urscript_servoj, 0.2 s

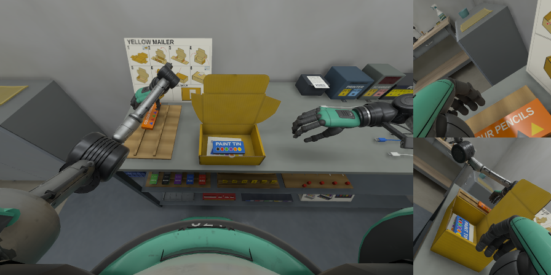R joints -5 67 8 96 128 -81 -83, 381 -326 986, 6 42 -91, 15 89 42, 37, tips 15 21 125, 21 73 126, 4 73 125, -12 73 121, -27 75 109. L joints 53 10 -35 60 -17 -109 102, 607 273 923, 11 19 -98, -2 -98 -19, 69, tips 15 -5 125, 21 -88 125, 4 -89 125, -13 -89 121, -27 -88 109. Torso joints 313. Base. Head 0 50. Camera 102 0 1360, 59 0 -80, 0 -100 0
servoj([-0.0868, 1.1682, 0.1421, 1.6824, 2.2425, -1.4065, -1.4401]) # right
rq_move(158) # right
set_thumb([0.015, 0.021, 0.125]) # right
set_index([0.021, 0.073, 0.126]) # right
set_middle([0.004, 0.073, 0.125]) # right
set_ring([-0.012, 0.073, 0.121]) # right
set_little([-0.027, 0.075, 0.109]) # right
servoj([0.9212, 0.1734, -0.6122, 1.0499, -0.2887, -1.8975, 1.7805]) # left
rq_move(72) # left
set_thumb([0.015, -0.005, 0.125]) # left
set_index([0.021, -0.088, 0.125]) # left
set_middle([0.004, -0.089, 0.125]) # left
set_ring([-0.013, -0.089, 0.121]) # left
set_little([-0.027, -0.088, 0.109]) # left
set_torso([0.313])
set_base([0.000, 0.000, 0.0000])
set_head([-0.0013, 0.8741])

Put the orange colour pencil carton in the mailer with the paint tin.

servoj([-0.0876, 1.1681, 0.1429, 1.6830, 2.2425, -1.4064, -1.4399]) # right
set_thumb([0.015, 0.021, 0.124]) # right
set_index([0.022, 0.072, 0.125]) # right
set_ring([-0.012, 0.074, 0.121]) # right
servoj([0.8993, 0.1605, -0.6173, 1.0251, -0.2952, -1.8632, 1.8057]) # left
rq_move(82) # left
set_thumb([0.015, -0.008, 0.125]) # left
set_index([0.021, -0.086, 0.125]) # left
set_middle([0.004, -0.088, 0.125]) # left
set_ring([-0.013, -0.088, 0.121]) # left
set_little([-0.028, -0.089, 0.109]) # left
set_base([0.000, 0.000, 0.0002])
set_head([0.0007, 0.8726])
